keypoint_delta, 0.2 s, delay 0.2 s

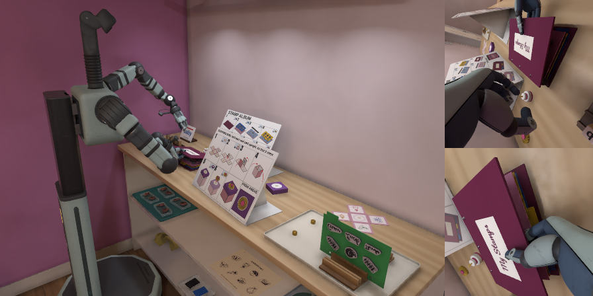R -207 624 1660, 60 13 79, 6 98 -20, 0, tips 13 33 105, 16 45 106, 3 43 105, -10 39 102. L -233 562 1869, 26 95 17, -50 -2 86, 15, tips 14 -20 90, 14 -58 91, 5 -37 62, -9 -34 55. Base. Camera 690, 0 34 94, 100 0 0

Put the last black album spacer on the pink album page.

R496497495497506501497515497t501498499i502502500m500503500r500502500 L500500500498499504503500496t500500500i500500500m500500499r500500500 B500500500
